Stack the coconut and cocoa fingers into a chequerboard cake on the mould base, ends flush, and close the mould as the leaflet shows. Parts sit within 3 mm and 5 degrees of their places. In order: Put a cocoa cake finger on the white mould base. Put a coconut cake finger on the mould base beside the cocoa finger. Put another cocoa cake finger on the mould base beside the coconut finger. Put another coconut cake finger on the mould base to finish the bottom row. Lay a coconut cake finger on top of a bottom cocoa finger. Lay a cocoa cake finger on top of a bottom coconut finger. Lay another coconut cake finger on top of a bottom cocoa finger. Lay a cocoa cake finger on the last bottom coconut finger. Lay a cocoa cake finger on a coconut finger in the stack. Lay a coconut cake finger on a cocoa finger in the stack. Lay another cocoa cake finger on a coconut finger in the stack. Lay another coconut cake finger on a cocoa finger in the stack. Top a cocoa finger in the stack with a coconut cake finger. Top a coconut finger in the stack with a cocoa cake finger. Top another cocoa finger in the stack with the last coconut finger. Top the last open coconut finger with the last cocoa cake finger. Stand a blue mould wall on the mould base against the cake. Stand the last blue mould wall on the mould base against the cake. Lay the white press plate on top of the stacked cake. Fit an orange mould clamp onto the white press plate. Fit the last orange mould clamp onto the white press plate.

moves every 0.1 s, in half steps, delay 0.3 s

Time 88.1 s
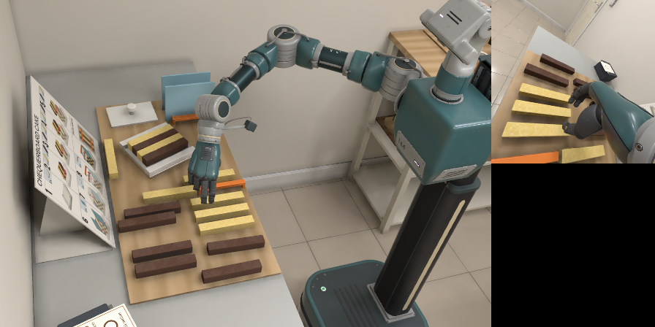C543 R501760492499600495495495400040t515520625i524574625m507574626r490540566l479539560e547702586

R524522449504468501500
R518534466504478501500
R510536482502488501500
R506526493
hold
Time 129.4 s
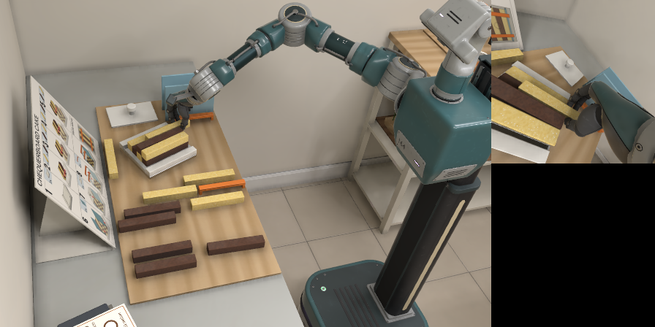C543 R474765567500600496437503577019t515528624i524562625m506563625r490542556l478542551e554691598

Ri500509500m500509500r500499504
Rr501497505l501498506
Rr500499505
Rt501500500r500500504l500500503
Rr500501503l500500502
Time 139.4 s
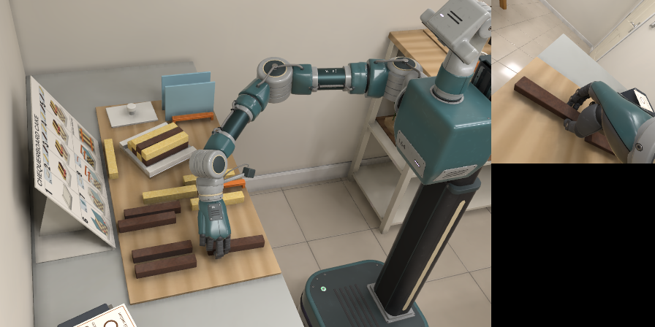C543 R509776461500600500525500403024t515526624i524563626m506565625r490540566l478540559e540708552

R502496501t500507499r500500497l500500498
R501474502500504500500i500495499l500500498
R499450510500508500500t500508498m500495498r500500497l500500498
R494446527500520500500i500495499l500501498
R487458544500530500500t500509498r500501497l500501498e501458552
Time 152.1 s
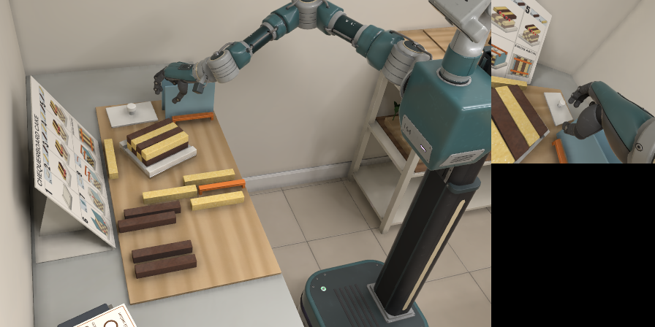C543 R465744575468594513412466534039t515519625i524574625m507573625r490540566l479539559e564683611

hold
hold
B501499501
B508499511
B519499529
B531500547
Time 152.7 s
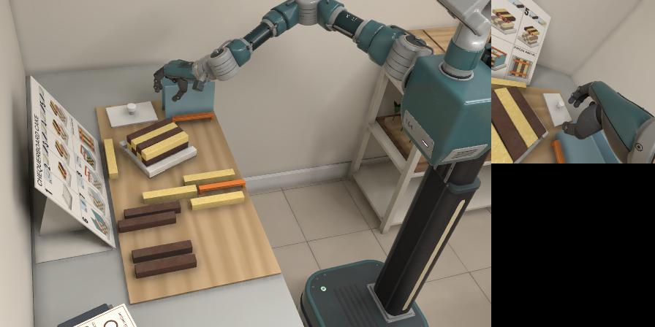C543 R465743575468594513412466534039t515519625i524574625m507573625r490540566l479539559e564679610

B538500556
B537500554
B528499541
B514500521
hold
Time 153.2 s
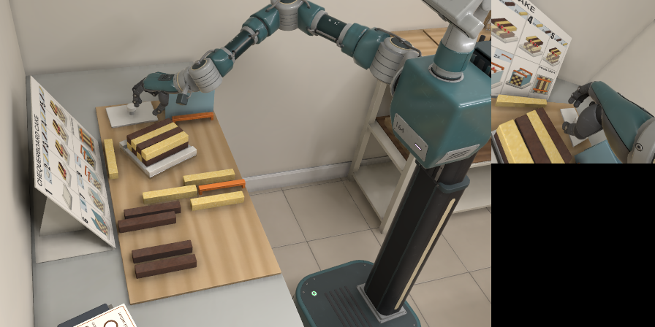C543 R449743551467594509409466524039t515519625i524574625m507573625r490540566l479539559e543679596

hold
hold
hold
hold
hold
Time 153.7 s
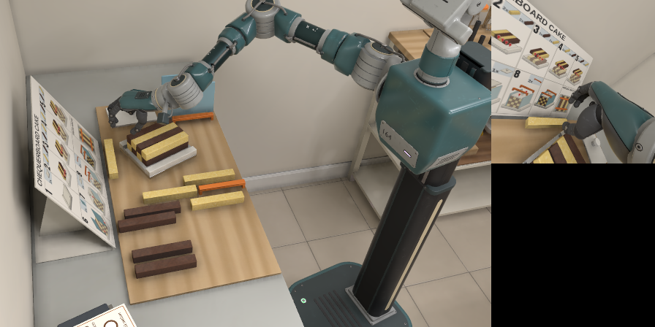C543 R441742533466594507408466517039t515519625i524574625m507573625r490540566l479539559e531679587

hold
hold
R509482487499504497500m500501500
R516472470498510495500
R526482446497520492500
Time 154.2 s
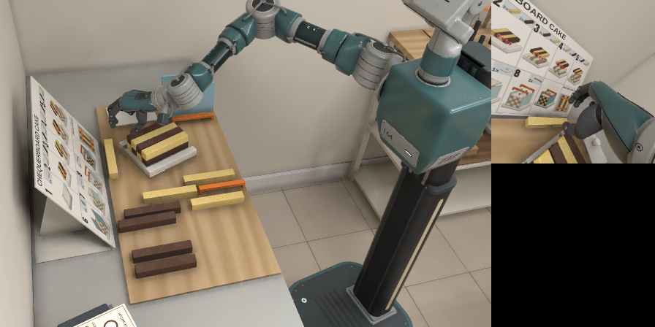C543 R440743533467594507408466517039t515519625i524574625m507573625r490540566l479539559e531679586

R537508429497530489500
R543524416496534487500e456502415
R546530411496536487500e460502407
R546530411493536487500e465506403
R548530412493536487500
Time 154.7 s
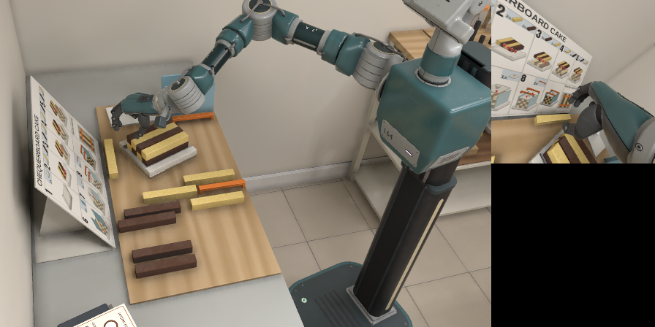C543 R445741524473596509409471530040t515519625i524574625m507574625r490540566l479539559e526678578

R545528413491536486500
R546528411490536488500
R546530411488536489500e487524403
R548530412488536489500
R547530414488536489500
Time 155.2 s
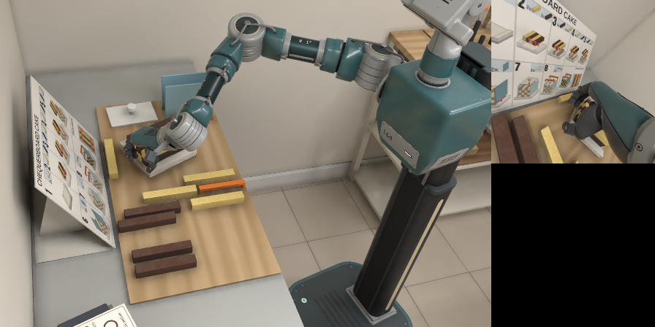C543 R457749502488599509421485559040t515519625i524574625m507574625r490540566l479539559e518681554

R547530414488536492500
R546530416488536494500
R548530416486534493500e515530418
R546530420486534493500
R542528427487530495500
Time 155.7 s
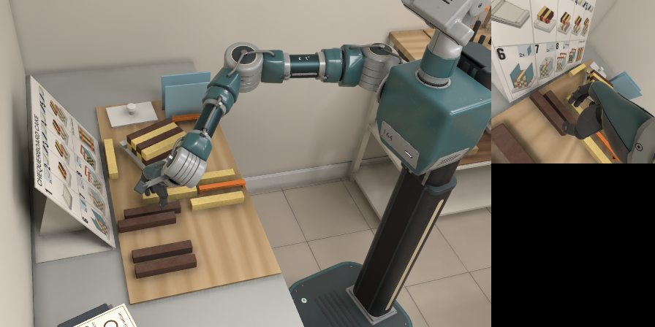C543 R468757479499600501443499582040t515519625i524574625m507574625r490540566l479539559e517688531

R532530447490522497500
R521526468494514499500
R509516487
R505506496
hold
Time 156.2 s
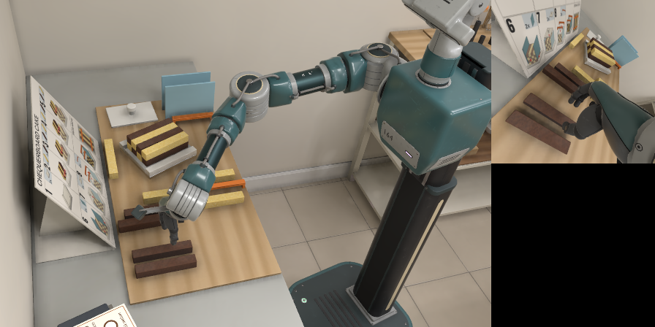C543 R479766460504599490468511594040t515519625i524574625m507574625r490540566l479539559e521696513

hold
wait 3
R504498500
hold
hold
R503498499
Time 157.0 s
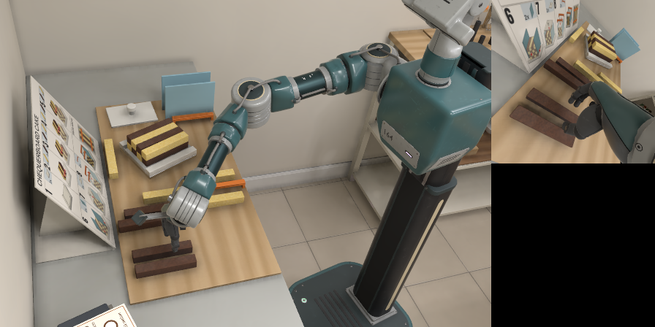C543 R480768458504599489471512595040t515519625i524574625m507574625r490540566l479539559e522697511

hold
R503502499t500504500i500498500m500497500
R499522506t500506500i500495500m500495500
R497542510m500495500
R498546508t500505500i500495500m500495500
R502532501t500505500i500495500m500495500
R503516499t500502500i500495500m500495500
Rt500499500i500495500m500495500
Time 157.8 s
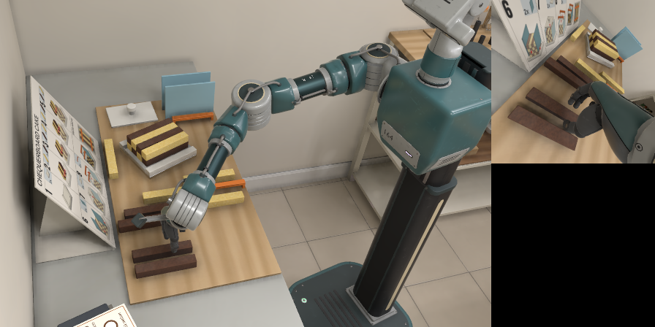C543 R479772459504599489471512595031t515524625i524570625m507570625r490540566l479539559e523700510

R504500500t500501500i499500500m500499500
Rt500507498i499499499m500499499r500500499
Rt501513497i499498499m500498499r500500497l501501498
Ri500496499m499496498
R502498501500502500500r500500497l501501497
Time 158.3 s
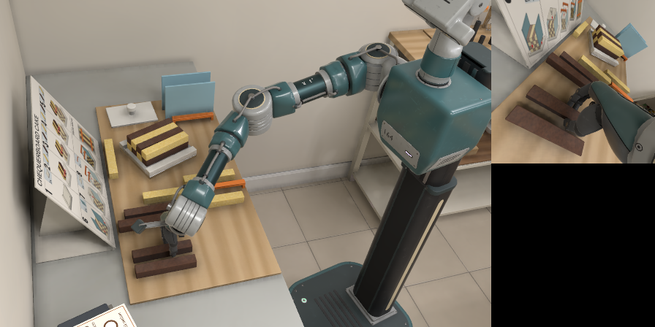C543 R479777459504599489471512595024t515526625i524564625m507564626r490540566l479539559e524702510

Rt500508498i499495499m499495498r500500497
Ri499495499l500500498
Rr500500497l500500498
hold
Rt501508498r500501497l500501498
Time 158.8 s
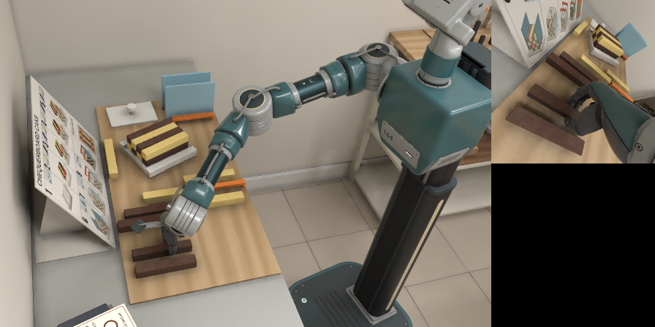C543 R479777459504599488472512595019t515531624i524564625m506565625r490541562l479540556e524702509

hold
R504494500r500501497l500501498
R504476506500498500500
R501454516e485470524
R497444541500494500500t500507498i500495499r499501499l500501499
R496448568500490500500
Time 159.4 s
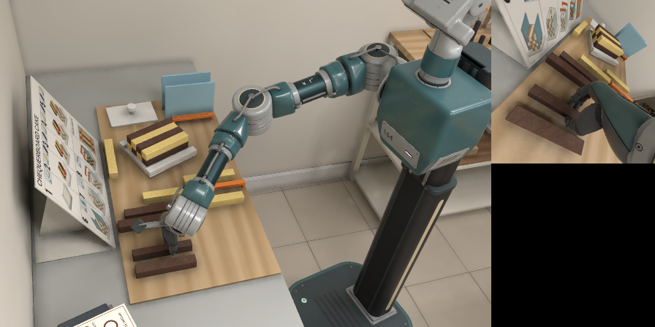C543 R479776459504599488471512595018t515531624i523564625m506564625r490541557l478541552e524702510

R494460594500488500500
R492468604500486500500
R491474605501486498500e492474608
R493476605501486498500e499474603
R494476603501486498500e506476602
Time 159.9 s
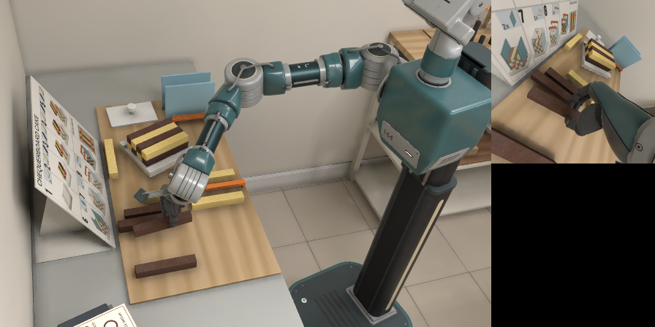C543 R477764475504599489464512593017t515531624i524563625m506564625r489542556l478542551e518695527

R493474605500486500500e515480607
R493476605500486500500e521482603
R492474606501486498500e527484597
R493476605501486498500
R493474605500486500500
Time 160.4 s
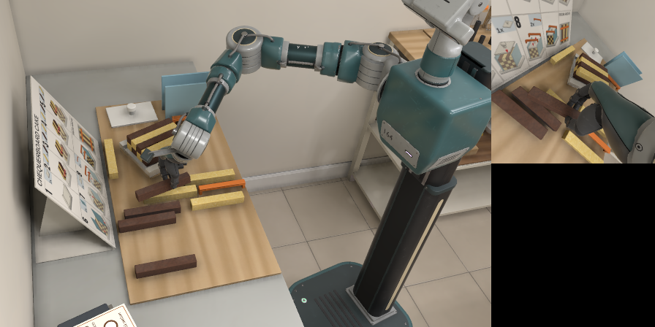C543 R475758502506599489453513587017t515531624i524563625m506564625r489542556l478542551e518688555

R493474605502486501500
R493474605500486500500
R493476600501486498500
R494480589500488500500
R497488568502490501500e534492547
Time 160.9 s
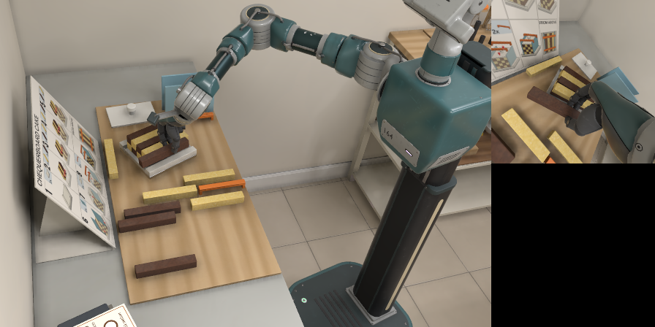C543 R472752529507599490442512580017t515531624i524563625m506564625r489542556l478542551e527685580

R499498546502494501500e525494531
R502502523500496500500i499495498m501496499r500501499e511498517
hold
hold
R503498499
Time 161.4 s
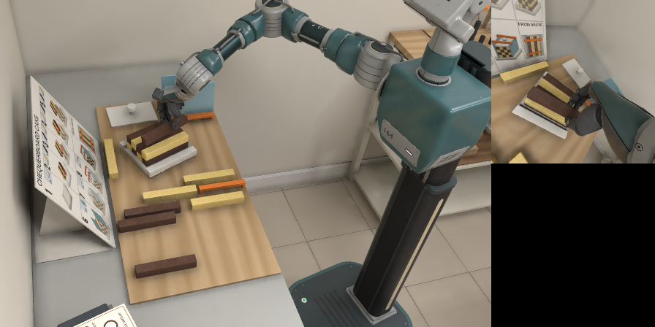C543 R470749548508599491435512575017t515531624i524563625m506564625r489542556l478542551e537683595

hold
hold
R505526494498506504500
R507548490498508508500
R506546492499506506500
R504524497
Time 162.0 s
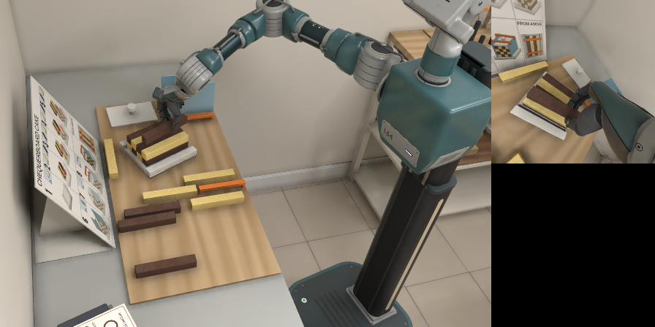C543 R470750548508599491435512575017t515531624i523562625m507563625r490543556l478542551e537683595

R503510499
R503506499t502508498
hold
hold
hold
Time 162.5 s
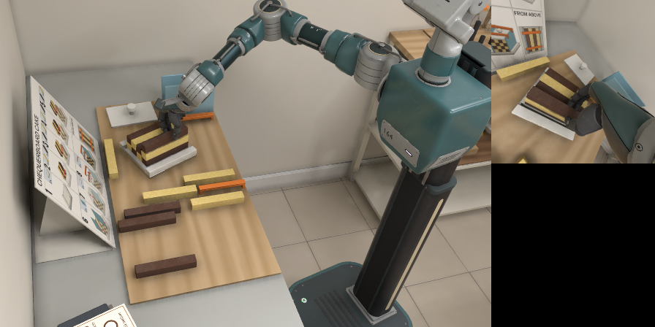C543 R471758547505599490437511577017t515531624i523562625m507563625r490543556l478542551e537685594

Rt500504499i500498499m500498499
Rt499500500i500499500m500499500
Rt500499500i500501500m500501500
Rt500499500i500502500m500502500
Rt500498500i500503500m500503500
Rt500498500i500503500m500503500
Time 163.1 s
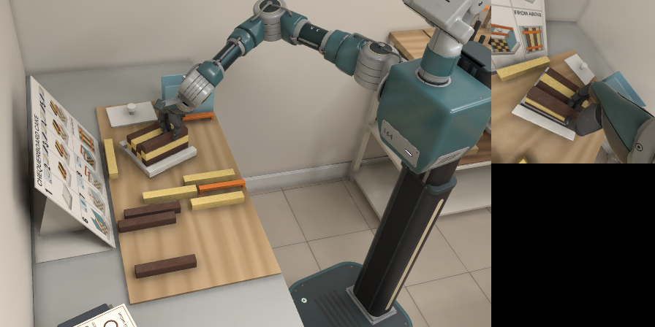C543 R471758547505599490437511577019t515529624i524563625m507564625r490543556l478542551e536686594

Rt500491500i500508500m500508500r500499504l501498502
Rt500492500i500508500l500499503
Rm499506500r500498507l501498506
Rl500500504
Rr500500503l500500502
Rr500500502l500500502
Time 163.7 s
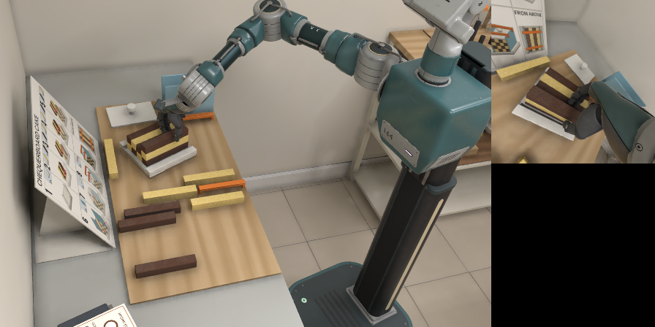C543 R471758547505599490437511577037t515521624i524572625m507573625r490542559l478540553e536686594

Rr500500502
hold
R506484496500502500500r500500502l501500501
R512460495r500499501
R532450485500508500500
R563460469501518498500l500499501
R588482455501524498500e492494494
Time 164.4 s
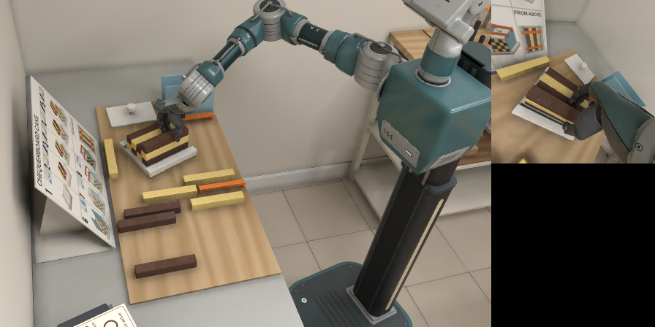C543 R471758547505599490438511577040t515519624i524574625m506574625r490541565l478540558e537685594

R599502448501528498500e489498487
R604520446499530497500e483504480
R604532448500528496500
R594548454500526496500
R577562461501522498500
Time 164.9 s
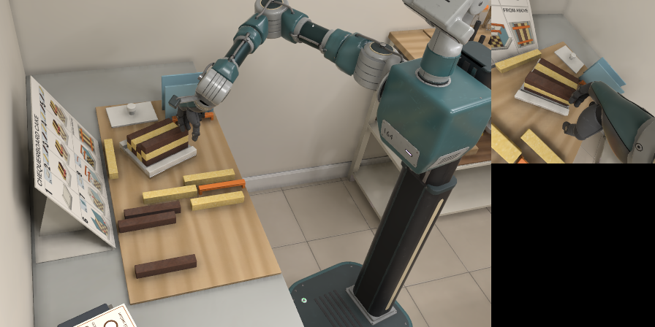C543 R487751539504599489450511586040t515519624i524574625m506574625r490540566l478539560e536684594

R555566472501514498500
R530558486
R513540496498504499500
R505518498498502499500
hold
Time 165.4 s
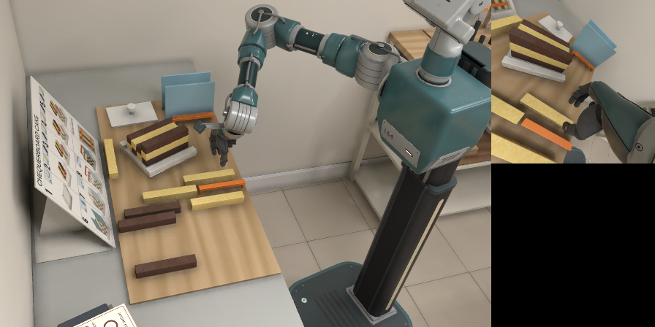C543 R508763529503599489469512594040t515519624i524574625m506574625r490540566l478539560e531689586

hold
R503498499
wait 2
R504518502t500505500i500497500m500496500
R505536503501500503500e496506494
R505540503i500497500m500496500
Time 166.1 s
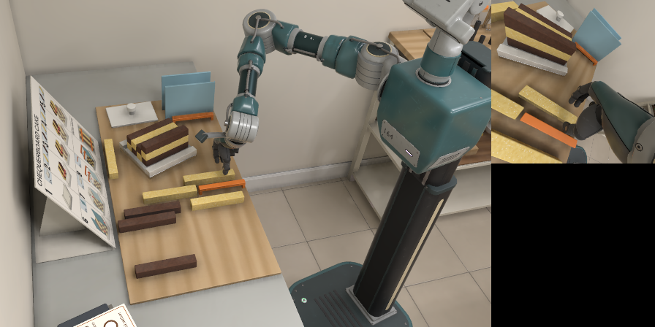C543 R509768528504599488471513595040t515519624i524574625m506574625r490540566l478539560e530691585

R503530499t500503500i500497500m500496500
R503516499t500503500i500497500m500496500
Rt500498500m500496500
Ri500497500m500496500
Ri500497500m500496500
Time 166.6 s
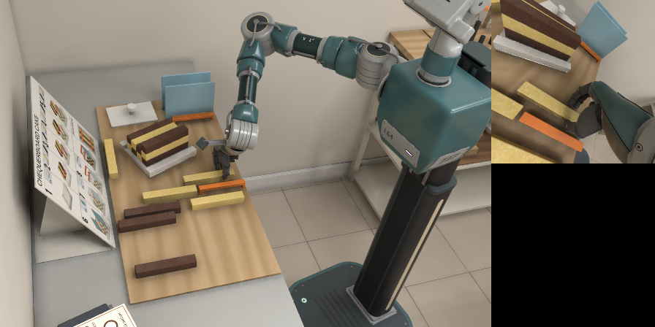C543 R510775529503599488471512595031t515524624i524570625m506570625r490540566l478539560e529693583

R503500499m500496500
Ri500497500m500496500
Rm500496500
R503498499i500497500m500496500
Ri500497500m500501500
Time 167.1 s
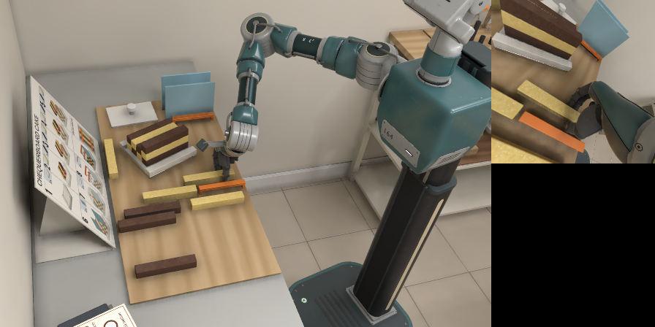C543 R510776529503599488471512595027t515523624i524566625m506563625r490540566l478539560e529693583

Ri500497501
Ri500497501
Ri500496500
Ri500494500
Rt500505499i500498499m500498499
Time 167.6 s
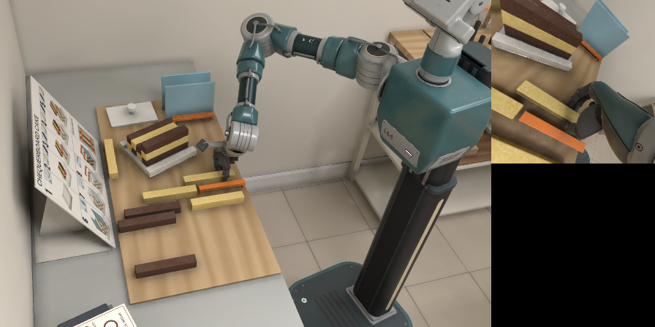C543 R510776529503599488471512595025t515522624i524562625m506562625r490540566l478539560e529693583

Rt501511499i499497499m500496499r500501498l501501498
Rt501513498i499497498m500496499r500500497
Rt501510498i499495498m500497499l501501497
Rt501510498i499493498m500495498r500500497
Rr500500497l500500498
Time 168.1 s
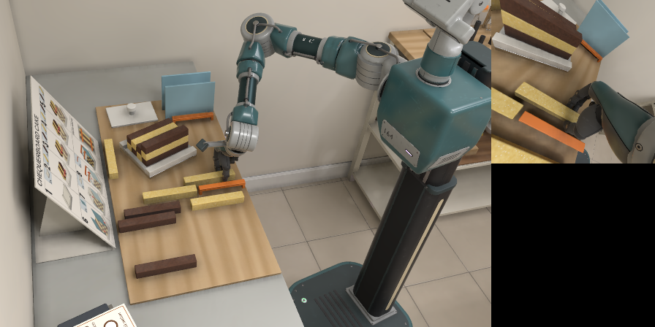C543 R510776529503599488471512595022t515523624i524559626m506561625r490540565l479539559e529693583

Rl500500498
Rr500500497l500500498
hold
R503484499r500501497l500501498
R503460499
R498432504500498500500
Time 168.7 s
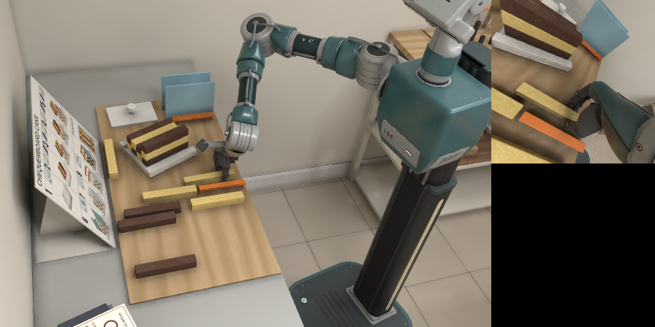C543 R510776529503599488471512595018t515526624i524558625m506559624r490540560l479540554e529693583

R492412512500496500500r500501498l500501498
R478404525500492500500
R463408542500486500500
R448424561501480498500r500502499
R437446573500476500500
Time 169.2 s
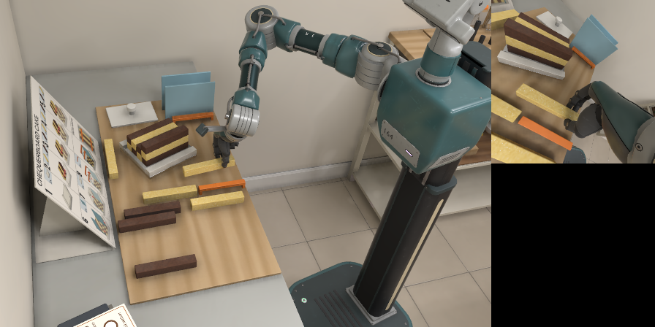C543 R508762530503599488469512594017t515526624i524558625m506559624r490541557l478541552e531689587

R429468581500474500500
R425482585500472500500
R426488583502472501500
R430492579501474503500
R444498566501478503500
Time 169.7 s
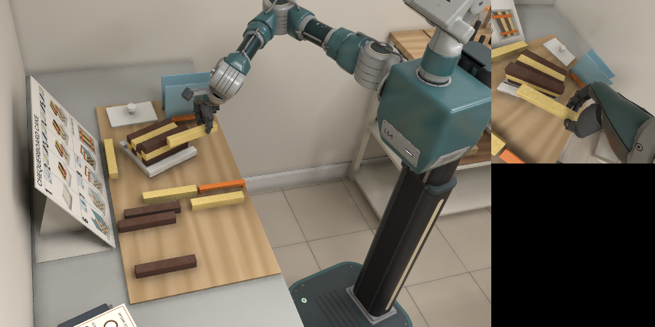C543 R492747548506599489451513586017t515526624i524558625m506559624r490543556l478542551e542684600

R459504549499484502500
R477506527499490502500
R493504510
R500500500502498501500
hold
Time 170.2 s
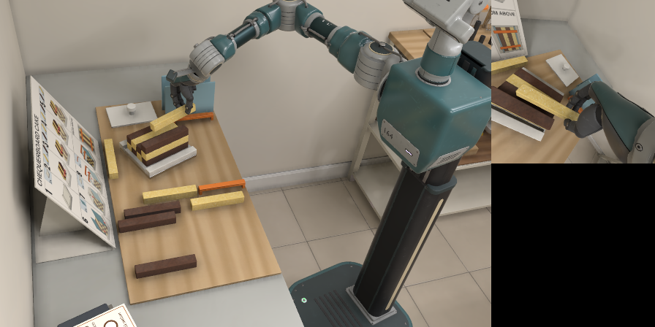C543 R477747564508599490435513575017t515526624i524558625m506559624r490543556l478542551e550684607

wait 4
R504498497
hold
hold
hold
R510520494497506505500
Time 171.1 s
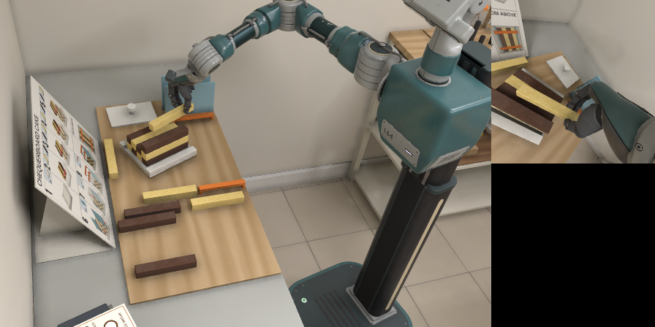C543 R476747565508599491434512574017t515526624i524558625m506559624r490543556l478542551e550684607

R514540489493510510500
R514546491
R507536495
R505526496
R504516497
R504508497
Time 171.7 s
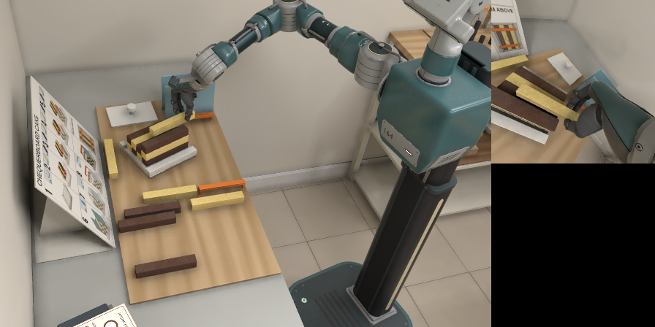C543 R478753563503599487437512577017t515526624i524558625m506559624r490543556l478542551e550685607

R503504499t502509498
R503502499
hold
hold
hold
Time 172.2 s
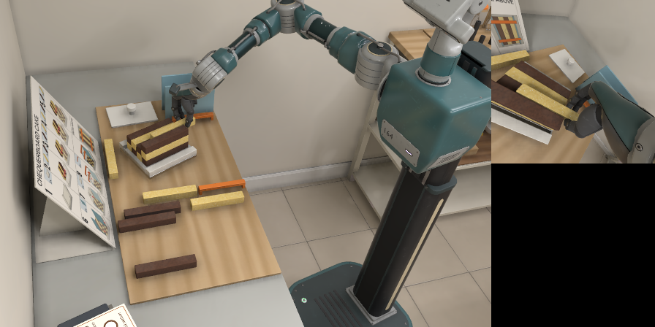C543 R478758563503599487437512577017t515526624i524558625m506559624r490543556l478542551e549685607

Rt501504499i499497499m500498500
Rt499500500i500499500m500499500
Rt500499500i500501500m500501500
Rt500499500i500502500m500502500
Rt500498500i500503500m500503500
Rt500498500i500503500m500503500
